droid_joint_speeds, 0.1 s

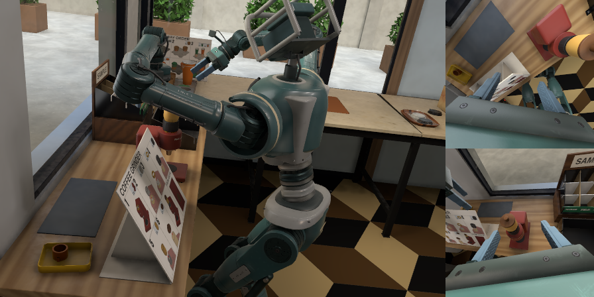R joints -25 122 46 129 108 -36 20, 432 -132 393, 55 54 -64, 71 -71 1, 86. L joints 112 38 -89 100 -70 101 -138, 430 143 346, 1 0 -100, -39 -92 0, 78. Torso joints 366. Base. Camera -373 1207 794, 40 -82 -41, -87 -48 11

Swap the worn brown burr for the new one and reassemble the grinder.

done
